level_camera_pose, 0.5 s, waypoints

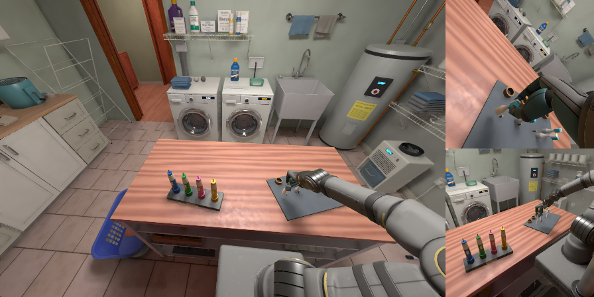R 304 596 388, 0 100 0, 5 0 100, 3, tips 13 28 104, 13 51 105, 5 37 54. Base. Camera 725, 0 68 73, 100 0 0
R576649347500600500505500600003t500500500i500500500m500500500 B500500500

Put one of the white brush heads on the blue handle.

R539637360500600500507500600000t501507498i501493498m500501499
